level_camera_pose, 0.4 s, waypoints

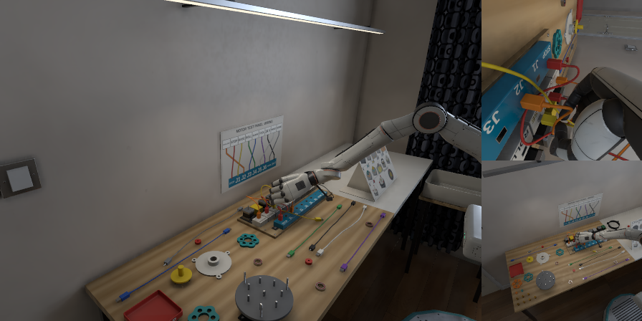R 153 640 1203, -63 56 53, -66 -3 -75, 0, tips 24 53 155, 26 81 157, 9 61 105, -14 57 94, -30 56 85. Base. Camera 717, 0 35 94, 100 -1 0
R538660551437556553434497425000t500500500i500500500m500500500r500500500l500500500 B500500500

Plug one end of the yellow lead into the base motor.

R538661551t500504500i501492500
